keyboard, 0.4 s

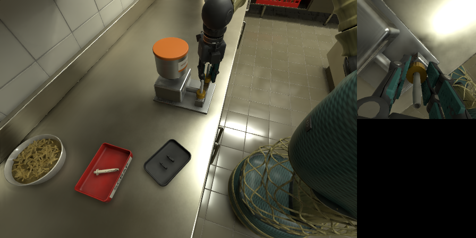R 103 454 515, 0 100 0, 98 0 18, 31. Camera 536, -2 83 56, 100 2 0

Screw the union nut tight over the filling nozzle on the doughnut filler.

> e1 x9
